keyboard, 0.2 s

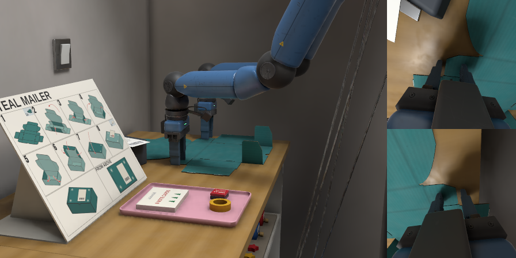R 50 386 1762, -1 100 -7, 28 7 96, 42. L -45 386 1435, 2 100 6, 28 -6 96, 43. Camera 401, 0 20 98, 100 0 0

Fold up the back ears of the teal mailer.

R> f4 L> f4
